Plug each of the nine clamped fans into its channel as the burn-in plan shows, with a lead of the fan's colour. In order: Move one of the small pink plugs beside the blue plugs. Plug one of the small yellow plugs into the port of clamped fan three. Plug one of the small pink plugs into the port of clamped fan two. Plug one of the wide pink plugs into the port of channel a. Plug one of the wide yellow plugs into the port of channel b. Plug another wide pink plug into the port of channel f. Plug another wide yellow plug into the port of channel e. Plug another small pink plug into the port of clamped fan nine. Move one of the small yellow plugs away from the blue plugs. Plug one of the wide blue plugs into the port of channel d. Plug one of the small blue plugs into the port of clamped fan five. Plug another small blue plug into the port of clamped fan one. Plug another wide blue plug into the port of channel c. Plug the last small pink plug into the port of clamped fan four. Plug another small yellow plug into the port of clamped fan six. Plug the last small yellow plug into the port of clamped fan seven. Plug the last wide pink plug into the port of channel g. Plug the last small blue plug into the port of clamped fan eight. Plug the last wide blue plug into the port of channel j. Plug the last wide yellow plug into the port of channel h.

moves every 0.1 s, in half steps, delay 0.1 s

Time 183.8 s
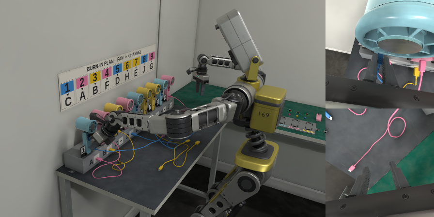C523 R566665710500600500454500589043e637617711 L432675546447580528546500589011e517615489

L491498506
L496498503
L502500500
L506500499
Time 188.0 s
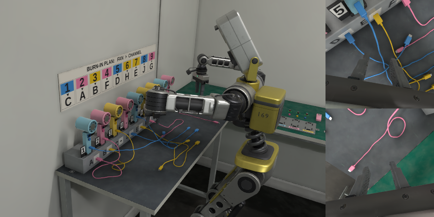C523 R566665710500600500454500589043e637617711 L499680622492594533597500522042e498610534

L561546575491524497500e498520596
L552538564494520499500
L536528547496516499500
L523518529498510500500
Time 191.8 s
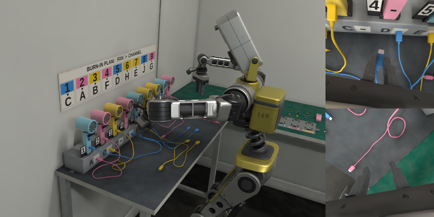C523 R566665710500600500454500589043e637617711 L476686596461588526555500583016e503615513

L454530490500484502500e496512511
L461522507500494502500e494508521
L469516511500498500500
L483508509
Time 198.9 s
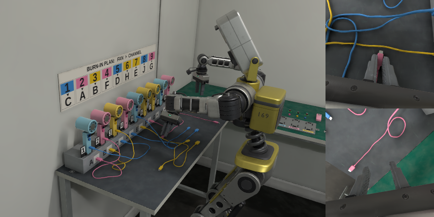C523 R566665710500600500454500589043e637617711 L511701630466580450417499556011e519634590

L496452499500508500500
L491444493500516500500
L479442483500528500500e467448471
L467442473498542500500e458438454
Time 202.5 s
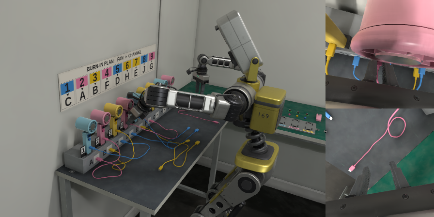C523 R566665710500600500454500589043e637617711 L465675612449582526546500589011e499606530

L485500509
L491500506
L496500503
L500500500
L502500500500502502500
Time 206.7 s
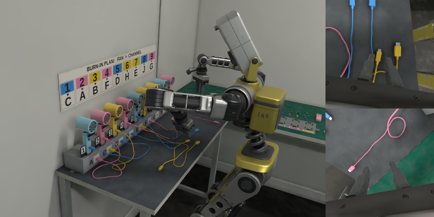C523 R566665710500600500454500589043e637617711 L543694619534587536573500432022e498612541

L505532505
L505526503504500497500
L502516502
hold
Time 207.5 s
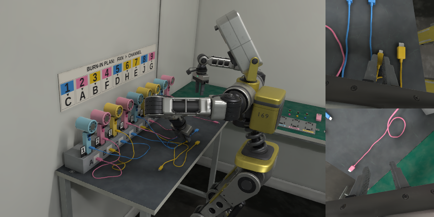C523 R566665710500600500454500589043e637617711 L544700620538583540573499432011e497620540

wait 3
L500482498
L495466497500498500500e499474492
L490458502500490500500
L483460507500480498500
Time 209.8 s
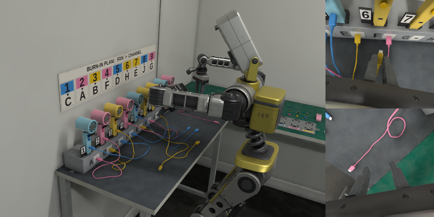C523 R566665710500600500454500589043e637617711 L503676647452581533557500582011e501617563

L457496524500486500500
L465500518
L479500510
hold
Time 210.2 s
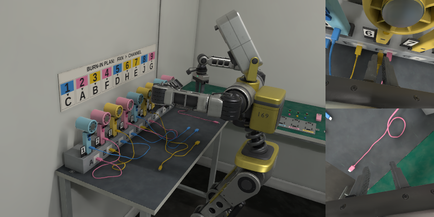C523 R566665710500600500454500589043e637617711 L494675652448581526546501589011e503618569

hold
hold
L490496504
L481492509502500502500
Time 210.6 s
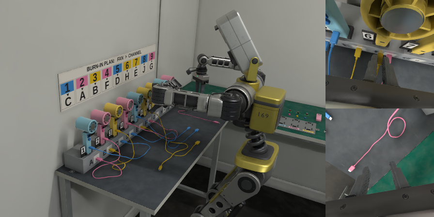C523 R566665710500600500454500589043e637617711 L492675652448581526546501589011e503618569

L483494509e501492504
L487498506
L489502506
L490504504
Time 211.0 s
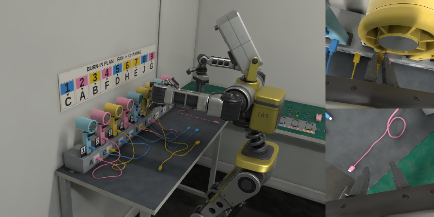C523 R566665710500600500454500589043e637617711 L489674654447581527546500589011e504617570

L489502504
L485502507
L481502509
L477502510
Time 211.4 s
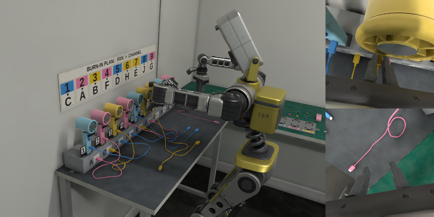C523 R566665710500600500454500589043e637617711 L488674655449582526546500589011e504617570

L477502510
L481500509
hold
hold
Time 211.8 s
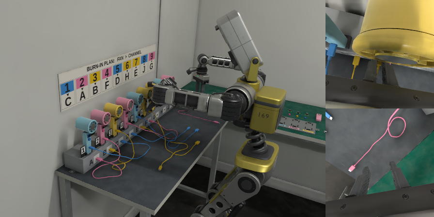C523 R566665710500600500454500589043e637617711 L487674655449582526546500589011e504618571

L490500504
L496500501
L500500500
L502500500
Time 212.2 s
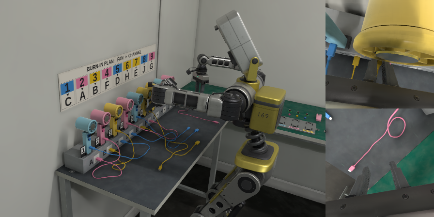C523 R566665710500600500454500589043e637617711 L487674655448581527546500589011e504618570

hold
L502500498
hold
hold
L502500500500498500513
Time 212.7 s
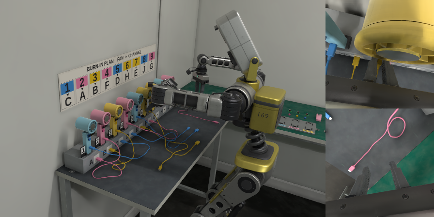C523 R566665710500600500454500589043e637617711 L487674655447580528546500589011e504618570

hold
hold
hold
R497502492500498500500 L504492497
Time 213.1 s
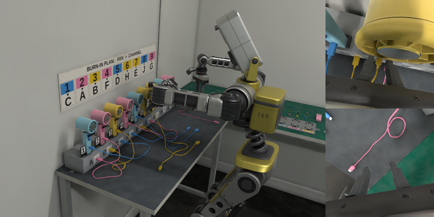C523 R566665710500600500454500589043e637617711 L487674655447580527545500589024e504618570

R492504477500494502500 L511480494
R484506456499492504500 L516468485500502500500
R476510433497490505500 L517462471500504498500
R467514412495484507500 L510468450497506494518e483472450
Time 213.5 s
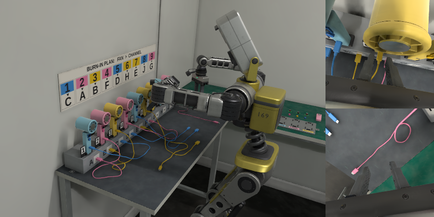C523 R562667701498600499449500586043e635618711 L491668651448581528547500588024e502615566

R462516397493482509500 L496484428494508491500e480478428
R460518387493480509500 L484492407492512487500e480486404
R458518383493480507500e435508499 L477494390491516485500e484490383
R458518385493480507500 L476494382489518486500
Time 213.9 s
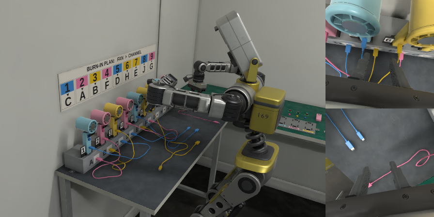C523 R555670680492600494438500578043e627620711 L489665635456585528553500585042e499611553

R458518385491480510500 L477496380487518486500
R460520385491480508500 L477496378487516484500
R458518387491480508500 L475494378487516484500
R458518385491480508500 L475496378487518486500
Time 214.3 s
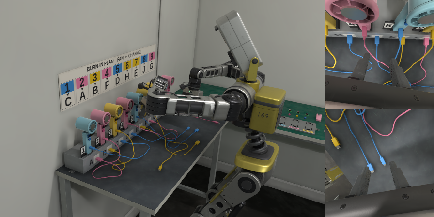C523 R544675651488598486425500566043e604624708 L483664605471592525565500576042e501611519

R458518385491480508500e412516460 L477496378485518486500e539498406
R458518387491480508500 L477494378485518486500e540498416
R458518387491480508500 L477494380486516488500e542502426
R458520385489482506500 L475496380486516488500
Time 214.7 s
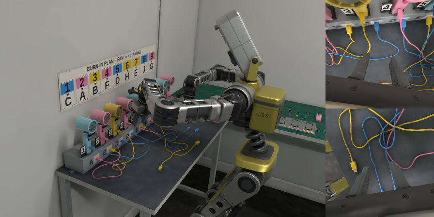C523 R535679626485596477416500554043e584629697 L478663578483597519575500566042e510611500

R458518385489482506500 L475496380484518489500
R458518387491480506500 L477494380484518489500
R458518387491480506500 L477494380484516489500
R456518388489480506500 L479494388484514491500
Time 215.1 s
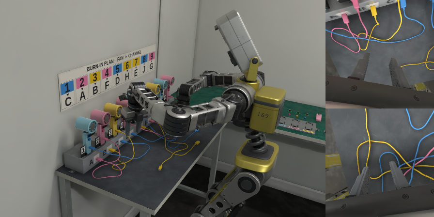C523 R525683600486594468409501541043e568634680 L473661552494599509583500556042e518613488

R456518388489480506500e451516413 L481496402486514492500
R456518388489480506500 L485496423489512494500
R456518388489480504500 L489498447491508495500
R460518395489482504500 L493498469494504499500
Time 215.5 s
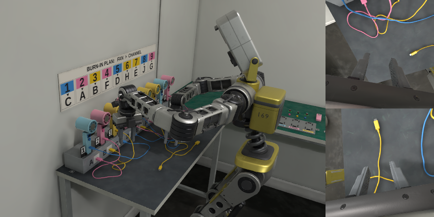C523 R516687574489590458403501526043e559639659 L469660534500600502588499548042e522614485

R464516407490484504500
R471512426492488503500 L500500498
R477508451494492503500
R485504474
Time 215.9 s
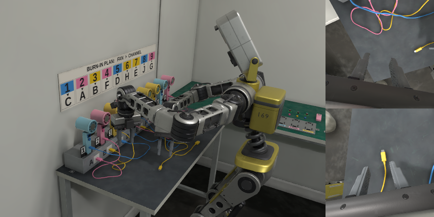C523 R510690557492587452401500516043e556641642 L469660533500600501588500548042e522614484

R494502491498498500500
hold
hold
hold
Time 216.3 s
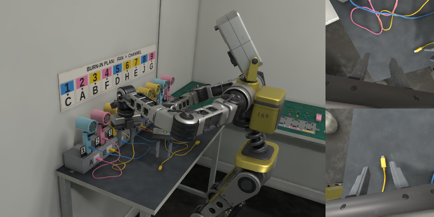C523 R509690556493587451401500515043e556641641 L469660533500600500588500548042e522614484

R496514499494504501480
R491528493487508504500
R490536491483510505500e515532514
R492540491482512503500e516534511
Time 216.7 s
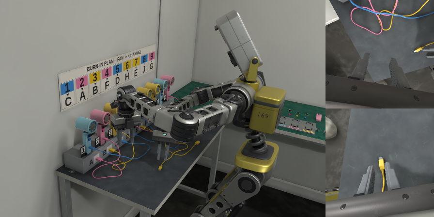C523 R508694555489583446402500519023e557644642 L469660533500600500588500548042e522614484

R493538493488508502500e514528502
R495530495
R499516496498500502500
hold
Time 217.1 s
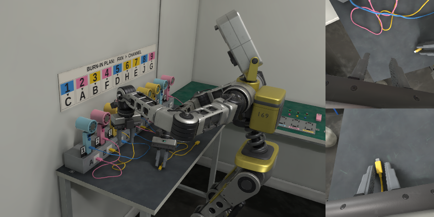C523 R506701554485579440403499524023e560650642 L469660533499600500588500548042e522614484

hold
R500502500500500498478
hold
hold
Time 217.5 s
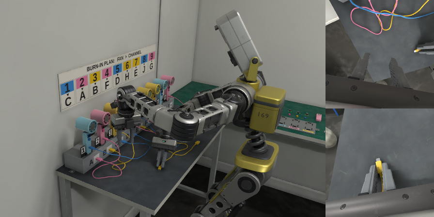C523 R506701554485579440403500524012e560651642 L469660533500600500588500548042e522614484

hold
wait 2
R501482504
R499464508500502500500
R500454522500508500500
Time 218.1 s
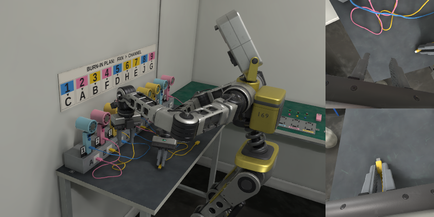C523 R506698554485579440403500524012e560650643 L469660533500600500588500548042e522614484

R501452540500516500500
R503452566500528500500
R503454587500538500500
R504454605500546500500
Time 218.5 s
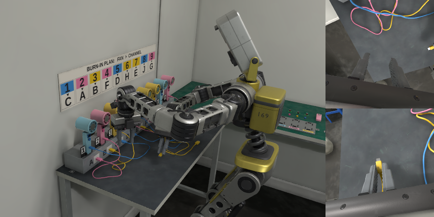C523 R507687569472579445410499544012e561645659 L469660533500600501588500548042e522614484

R505456615500552498500
R504462621500556498500
R503470625502556500500e544486580
R504484629502558500500e549490571
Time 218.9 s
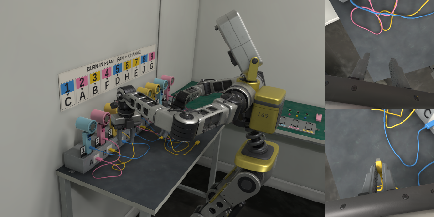C523 R508678595452579460435499576012e570643679 L469660533500600500588500548042e522614484

R504492629500560498500
R504498629500560498500
R504502631502558500500
R504502631502558500500
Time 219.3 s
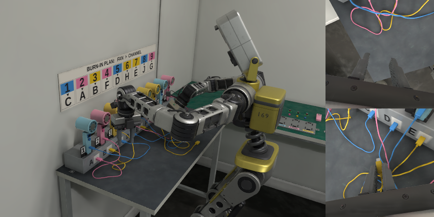C523 R510677624440579485475500597012e583643691 L469660533500600501588500548042e522614484

R504498631500560500500
R504498629500560498500e542492531
R504496627502558498500e533486527
R503496615502552500500
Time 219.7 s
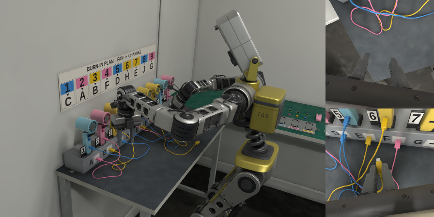C523 R511676653440579512520500598012e592642698 L469660533500600500588500548042e522614484

R503496599500544500500
R491496579500532500500
R480498558500522500500
R470498540
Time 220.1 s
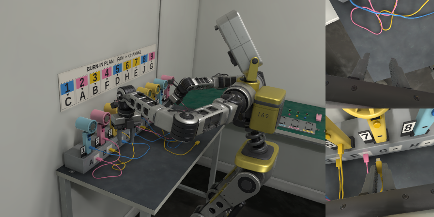C523 R510675670445579526543500590012e595641700 L469660533499600500588500548042e522614484

R468498524
R479500510
R492500501
hold
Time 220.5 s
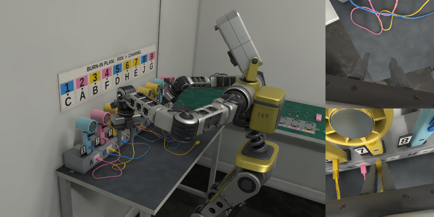C523 R504675674445579528546500589012e593641699 L469660533499600500588500548042e522614484

R500500500
hold
R492498503502502500500
R483496507
R483496507
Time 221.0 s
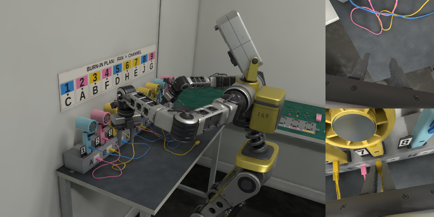C523 R503675675446579529546499589012e592640699 L469660533499600500588500548042e522614484

R487498508
R489502508
R489504506
R489502504e496492501
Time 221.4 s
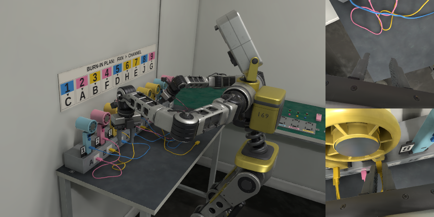C523 R500675676446579529546499589012e591640698 L469660533499600500588500548042e522614484

R489500506
R485500509
R481500509
R482500511
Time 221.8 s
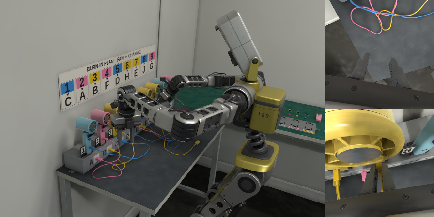C523 R499675677447580529546499589012e589639698 L469660533499600500588500548042e522614484

R485500509
R485500509
hold
R491500506
R498500502
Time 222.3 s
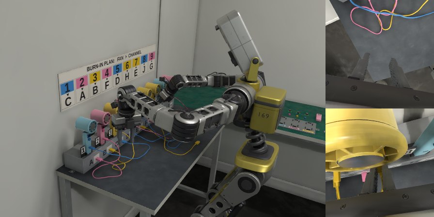C523 R499675677447580528546499589012e589639698 L469660533499600501588500548042e522614484

R502500502
R504500499
hold
hold
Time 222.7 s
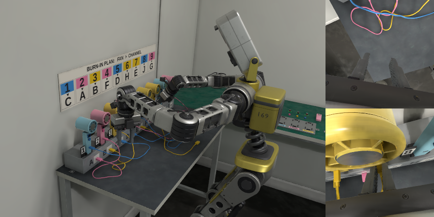C523 R499675677445579529546500589012e590639698 L469660533500600500588500548042e522614484

R504500499500500500513
hold
hold
hold
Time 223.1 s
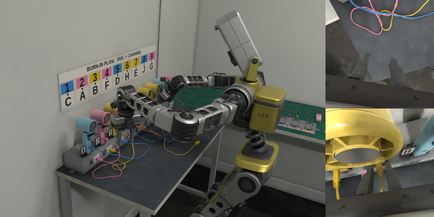C523 R499675677445579529546500589025e590639698 L469660533499600500588500548042e522614484

R504494497
R511478492
R521468490500496498500
R531466491500490498500
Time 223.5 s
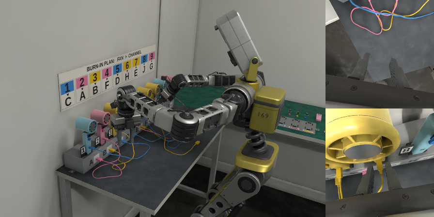C523 R501672676445579528546500589025e591639699 L469660533500600500588500548042e522614484

R542476495500476498518
R547496502499460496500
R554510509499446494500
R561512510497438494500
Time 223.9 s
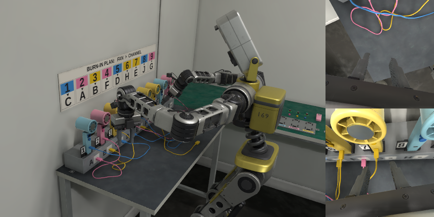C523 R510668675442580515524499597043e600636704 L469660533500600500588500548042e522614484

R563512510499436494500
R563512510501434494500
R563510510501432494500
R564508509501432494500
